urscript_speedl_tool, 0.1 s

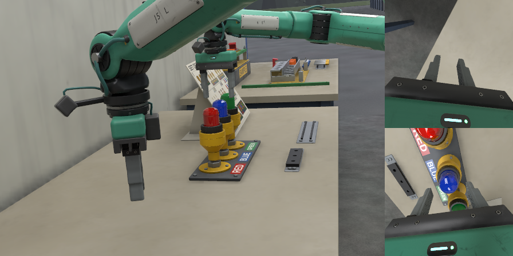R 56 239 1422, 0 100 -1, -92 0 39, 68. L -109 260 729, 0 100 -1, -9 1 100, 34. Base. Camera 442, -2 23 97, 100 8 0

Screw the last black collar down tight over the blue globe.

speedl(in_tool([0.001, 0.002, -0.145, 0.00, 0.00, -0.66]), a=5) # right
rq_move(98) # right
speedl(in_tool([0.000, 0.000, 0.000, 0.00, 0.00, 0.00]), a=5) # left
rq_move(176) # left
set_base([0.000, 0.000, 0.00])
